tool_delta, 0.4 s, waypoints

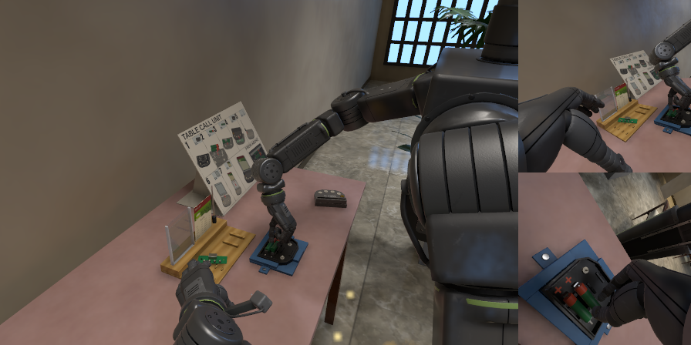R 49 583 695, -35 93 -12, 87 27 -40, 3, tips 12 28 105, 13 50 106, 5 36 63, -8 34 55, -18 33 50. L -69 448 409, 22 78 58, 59 36 -72, 81, tips 13 10 103, 18 -89 104, 3 -89 105, -11 -90 102, -24 -88 86. Base. Camera 630, 0 47 88, 100 0 0

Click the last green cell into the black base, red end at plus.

R508495497473532532497t500504500i501497499m500500499l500500499 L499500500 B500500500
